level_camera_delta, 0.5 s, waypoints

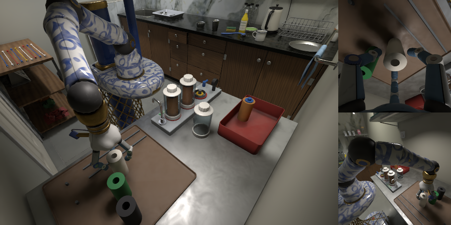R -202 473 310, 1 100 0, 54 -1 84, 65, tips 0 -40 147, 35 20 147, -35 20 147. Base. Camera 582, -3 67 74, 100 4 0

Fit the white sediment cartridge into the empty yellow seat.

R500505500500500500483t500511500i490495500m510494500 B500500500
